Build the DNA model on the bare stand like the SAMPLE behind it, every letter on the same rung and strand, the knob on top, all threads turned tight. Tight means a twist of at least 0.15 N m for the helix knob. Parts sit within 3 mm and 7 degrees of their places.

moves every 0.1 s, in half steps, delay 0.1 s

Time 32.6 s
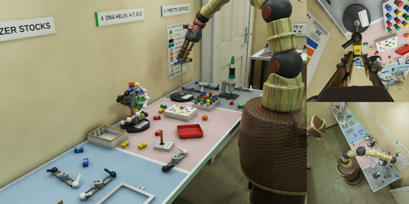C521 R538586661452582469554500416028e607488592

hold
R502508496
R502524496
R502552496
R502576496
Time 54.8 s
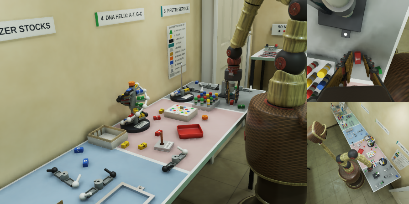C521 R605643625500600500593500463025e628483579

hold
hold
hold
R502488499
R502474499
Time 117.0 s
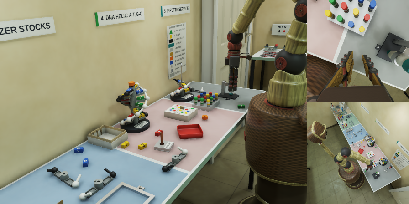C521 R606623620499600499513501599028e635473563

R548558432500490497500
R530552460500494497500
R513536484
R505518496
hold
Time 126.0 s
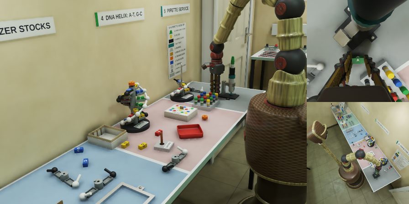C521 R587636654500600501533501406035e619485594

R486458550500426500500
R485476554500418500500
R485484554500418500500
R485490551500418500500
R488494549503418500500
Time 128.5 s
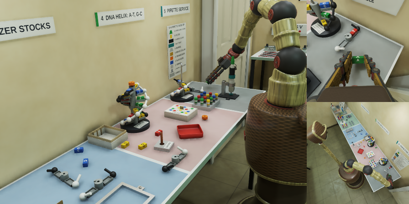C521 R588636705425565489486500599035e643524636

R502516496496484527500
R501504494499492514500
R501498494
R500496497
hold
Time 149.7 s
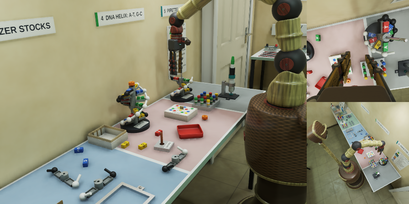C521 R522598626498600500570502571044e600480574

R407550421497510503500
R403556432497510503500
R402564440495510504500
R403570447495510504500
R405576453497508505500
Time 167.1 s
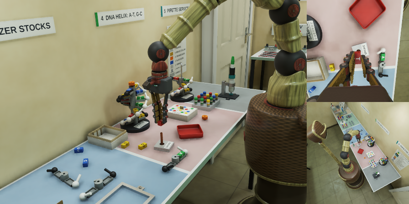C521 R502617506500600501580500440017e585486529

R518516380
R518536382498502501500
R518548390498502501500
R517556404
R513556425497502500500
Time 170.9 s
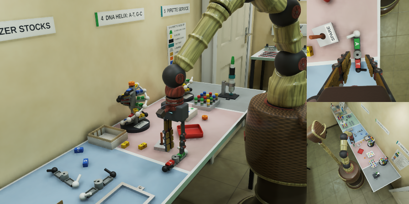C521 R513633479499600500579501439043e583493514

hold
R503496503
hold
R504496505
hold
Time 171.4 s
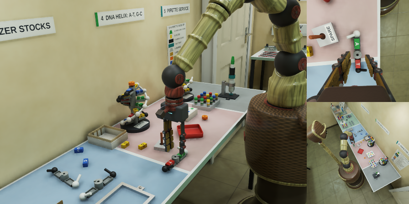C521 R512633479500600500579500439043e583493514

R503496503
hold
hold
R501512502499502498500
R500528500
R500540500
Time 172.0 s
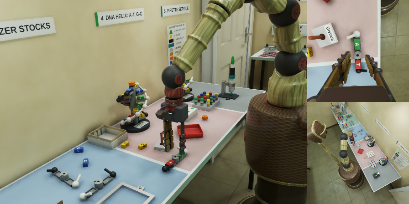C521 R512636479501600500579499438043e581495514

R500536500
R503526503
R504516502
hold
R503500500
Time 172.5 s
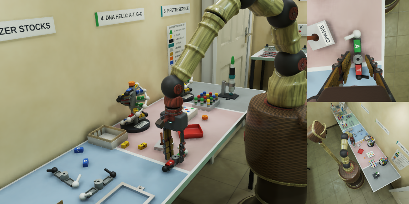C521 R512643479501600500579499438043e579498513

hold
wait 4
R502496499
hold
hold
hold
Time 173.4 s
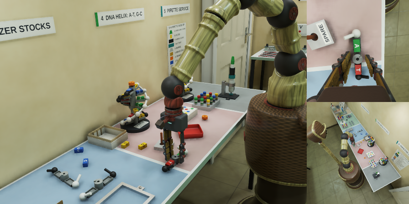C521 R512643479501600500579499438043e578499512

R503496503500500500477
hold
hold
hold
hold
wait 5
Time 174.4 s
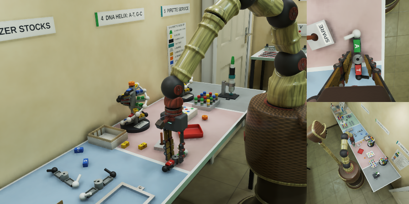C521 R512643479501600500579499438031e578499512

hold
hold
R503494500
R503482500498500501490
R501464502
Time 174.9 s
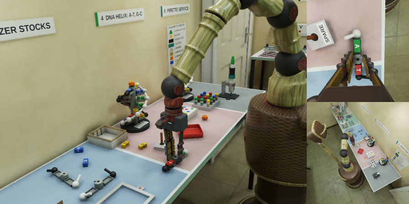C521 R512643479501600500579499438028e578498512

R504434507500502500500
R505412519502506499500
R509410552500510500500
R516424590500512500500
R524444618500514500500
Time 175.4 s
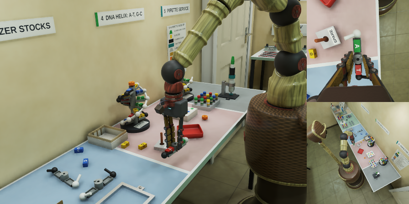C521 R513626485500600500576500434028e588487521

R521452624502516499500
R521460624502518499500
R521464624502520499500
R523466626503520500500
R524466628503522500500
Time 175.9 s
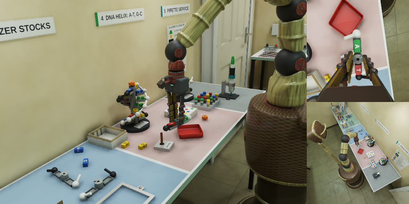C521 R518616516500600499565499424028e598478536

R523464626502522499500
R523464626502522499500
R521464627502522499500
R524466628503524500500
R523466626503524500500
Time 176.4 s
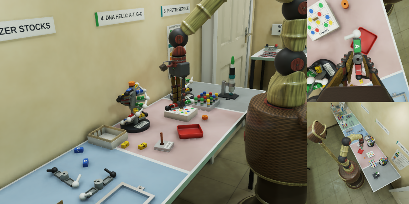C521 R523609543500600498551499414028e606474545

R523466626503524500500
R521464627502524499500
R522464629503524497500
R522466629503524497500
R523466626503524500500
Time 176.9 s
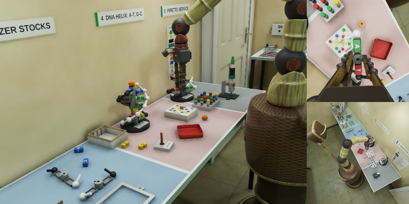C521 R528601574500600498532499405028e612472553

R521464627503524500500
R524464628502522499500
R522466629502520499500
R521466627503520500500
R521466627503520500500
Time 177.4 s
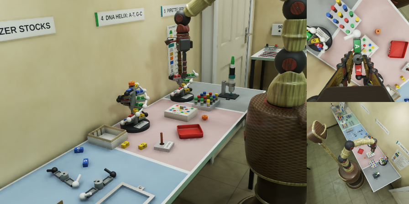C521 R534592609500600498512498401028e613472564

R523466626503518500500
R523464626502518499500
R521464624502516499500
R521468617502514499500
R518472604503510500500
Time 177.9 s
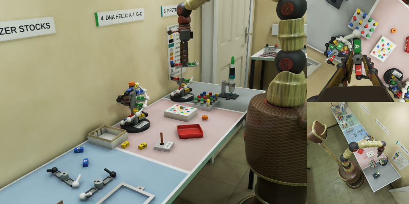C521 R539584640500600498497498400028e611474577

R515478575503506500500
R509482546503504500500
R505490519
hold
hold
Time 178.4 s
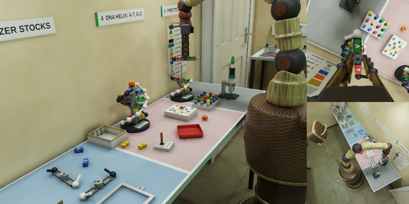C521 R541581654500600499492499400027e610476582

hold
hold
hold
R501496494
hold
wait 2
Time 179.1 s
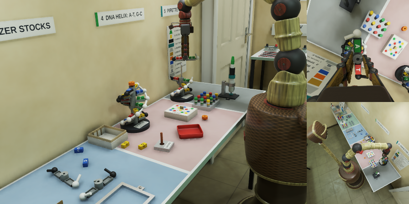C521 R541581654500600499492499400027e610476582

R495500504
R490506510
R481508518500498503500
R476508525501496504500
R478506523
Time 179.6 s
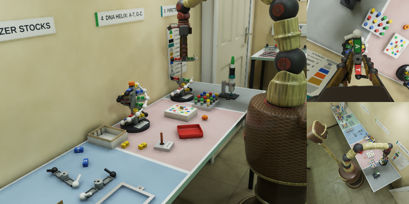C521 R537582658499600499493499400027e607478585

R487508516501498502500
R494506508501498502500
R500506500
R502510496
R502512496
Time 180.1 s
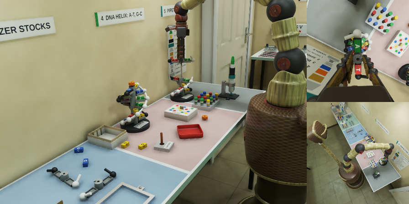C521 R535585660498600500495500400027e605480588

hold
R502500499
hold
hold
hold
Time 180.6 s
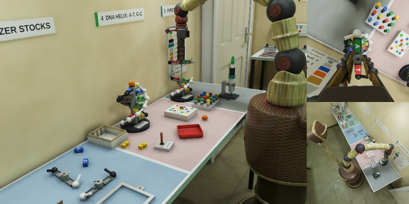C521 R535587660498600500495499400027e605481588

R500506497
R500518497
R502542496
R503558497
R503572497
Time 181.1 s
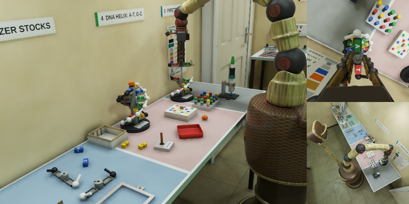C521 R535593660498600500495499400027e604482589

R500568497
R502554496
R502534496
R502516499
R503510497
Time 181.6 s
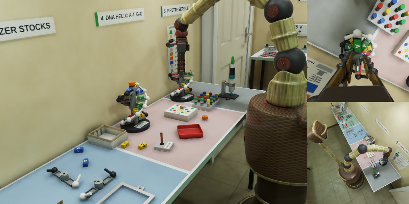C521 R535607660498600500495499400027e600487593

R502506499
R500506497
hold
hold
R502496499
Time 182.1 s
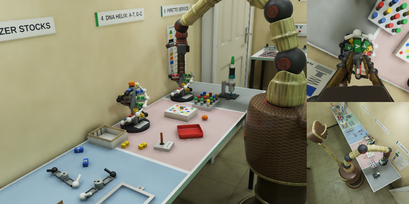C521 R535609660498600500495500400027e600487593

hold
hold
hold
R500496497500500500516
hold
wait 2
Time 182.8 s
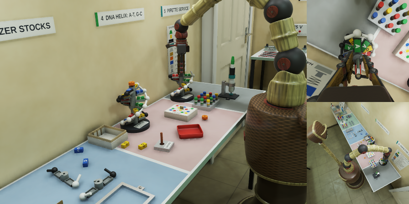C521 R535609660498600499495499400027e599487593

hold
hold
hold
hold
R503496497
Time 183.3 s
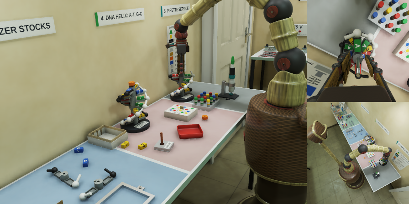C521 R535609660498600499495499400044e599487593

R503486497
R503472497
R503440497501498502500
R502408496501492502500
R501380492503486500500
R500374482503480497500
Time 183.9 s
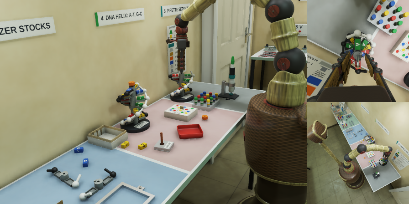C521 R535599660497600500497500400044e603484590

R494404448503474497500
R485446406504470499500
R480494377504466499500
R479518370503464500500
R482540373503462500500
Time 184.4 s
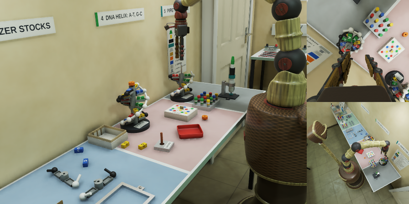C521 R533580645497600504519504402044e609475576

R481546379504462502500
R484552379504462502500
R484550379504462502500
R483550377504462502500
R481550379503462503500
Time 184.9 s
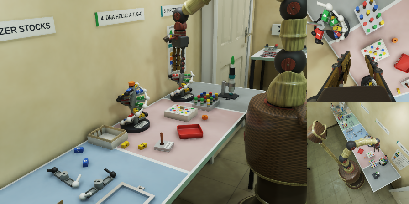C521 R527593611495600507553509416044e612472562

R481550379503462503500
R482552380501464502500
R481550381500468503500
R482552380500470503500
R482548386501474504500
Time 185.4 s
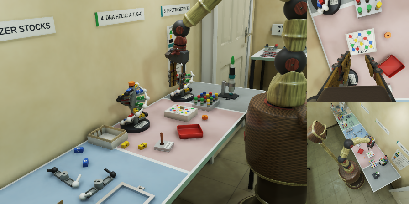C521 R523605584492599508574512434044e610473555

R484544395501478504500
R488534419500486503500
R493522447498492501500
R497510477496496501500
R499500493
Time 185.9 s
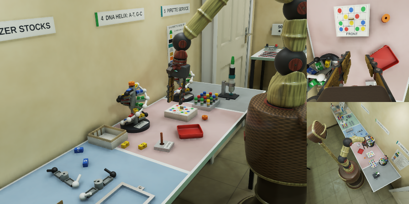C521 R519616560489599509584514447044e604476548

R501496502498500501500
hold
hold
B501502500
B504509500
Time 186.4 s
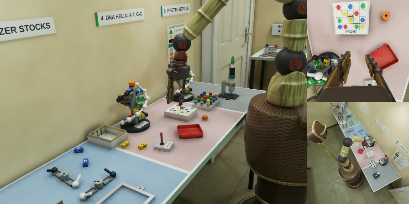C521 R519616560488599508584514448044e605476548

B508521500
B513535500
B518547499
B522555499
B524561499
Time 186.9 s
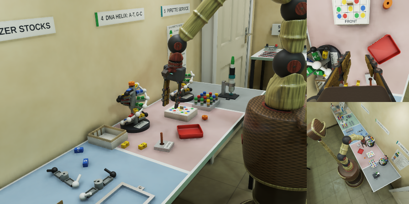C521 R511616549488599507584514447044e597476537

B524563500
B524563500
B523559500
B521552499
B517542499
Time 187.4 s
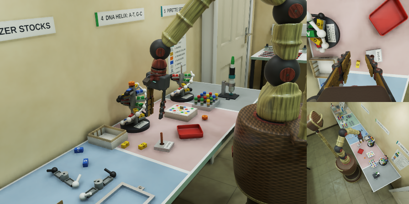C521 R493616522488599508584514447044e579476511

B512531500
B506518500
hold
hold
hold
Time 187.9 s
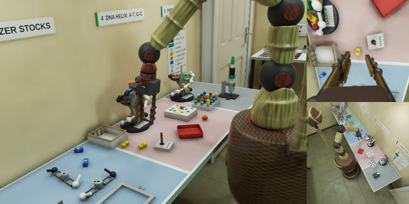C521 R485616510488599508584514447044e571476499

hold
hold
hold
hold
hold
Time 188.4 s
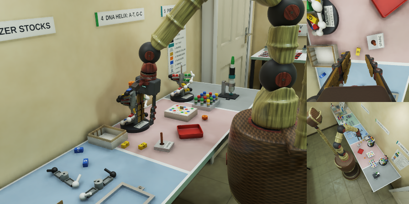C521 R484616510488599508584514447044e570476499

R488504504500500500481
R471516506
R439536511
R417552516
R407566516
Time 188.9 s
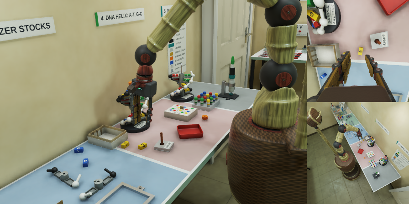C521 R479619511489599508584514447044e563479499

R415568515500498503500
R442556511
R471540508
R493518504
hold
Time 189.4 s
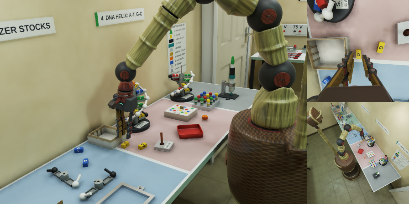C521 R460635514489599507584513448025e543493502

hold
hold
R501498502
hold
hold
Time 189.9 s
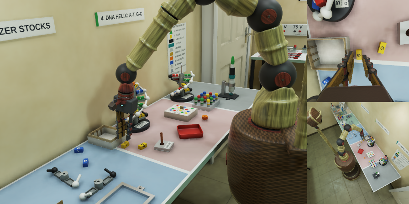C521 R460636514488599507584514448025e543493502

R504496505
hold
hold
hold
R502508499500502500500
R500520497
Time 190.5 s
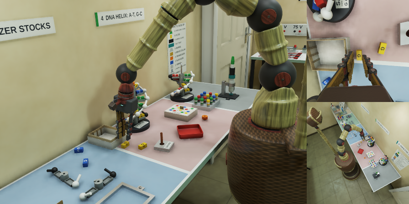C521 R460636515488599508584514448025e543493502

R502530496
R502528499
R501520502
R501512502
R504506502
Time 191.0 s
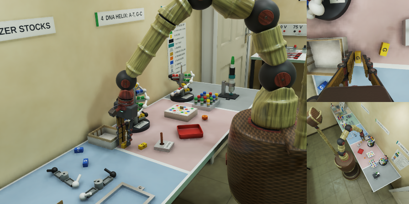C521 R460642514488599508584514447025e540496502

hold
hold
R501496502
hold
R501496502500500500487
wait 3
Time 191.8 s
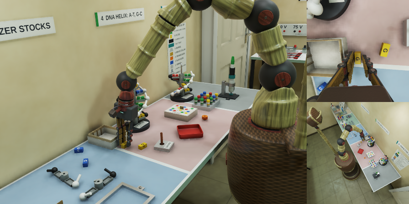C521 R460643514488599508584514447024e540497502

hold
hold
hold
R503498500498500501493
R503490500498500501504
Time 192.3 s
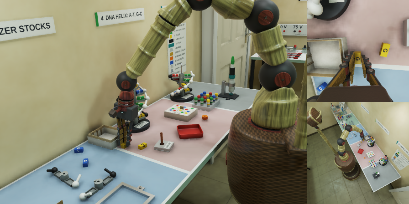C521 R460643514488599508584514447018e540497502

R503476500
R500452500500486500500
R500428497500462500500
R499418483500438500500
R495422463500424500500
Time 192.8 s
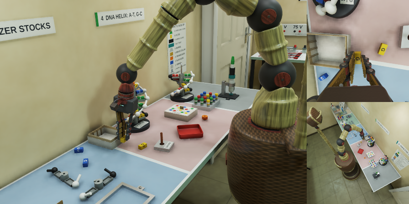C521 R460631513486599504593514467018e546490502

R491436445500414500500
R487448436500410500500
R488460435499408498500
R488466435499408498500
R489470436498406501500
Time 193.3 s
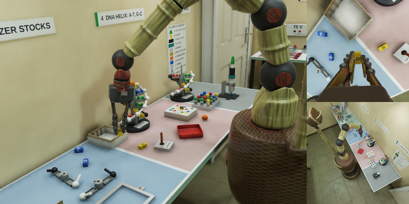C521 R457619498487599495590514541018e549486498

R491474435498406501500
R491482435500406500500
R490490434500406500500
R488498435500408500500
R488504435498408501500
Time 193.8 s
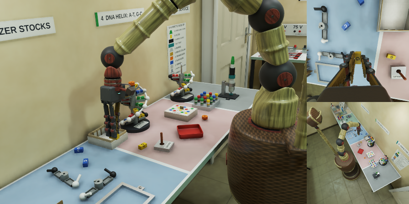C521 R454616483494599488540513591018e546488494

R490510434498408501500
R490518434498406501500
R490526434500408500500
R490534434500410500500
R490542434500414500500
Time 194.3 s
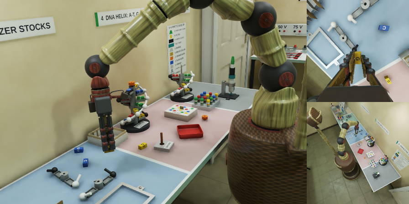C521 R450622464506599488456513589018e535497485

R491548438498422501500
R492546452498440501500
R497538474498460501500
R501522489498478501500
hold
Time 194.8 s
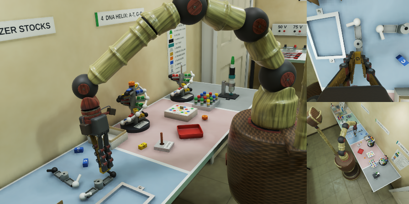C521 R448633454512599492421514559018e528507478

hold
hold
hold
R501512502505500506500
R501524502508502509500
